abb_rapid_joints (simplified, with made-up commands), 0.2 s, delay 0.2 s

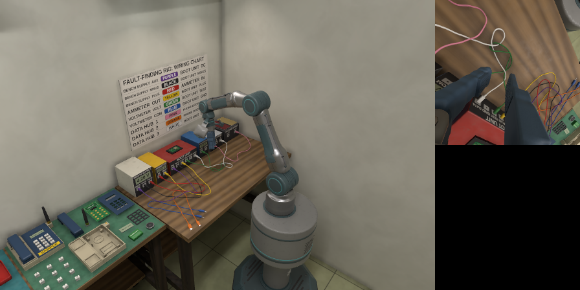R joints 6 23 92 5 78 -39, 526 -32 146, -21 12 -97, -49 84 21, 32. Torso joints 23. Base. Camera -512 1146 1087, 56 -66 -51, -77 -64 -1
MoveAbsJ [6.3,22.5,92.1,5.4,78.2,-39.1], v10, fine, tool0;
g_MoveTo 31.9;
Set_torso [23.4];
Set_base [0.0,0.0,0.0];

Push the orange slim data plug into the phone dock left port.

MoveAbsJ [-13.1,17.2,101.0,-5.6,79.9,-53.6], v400, fine, tool0;
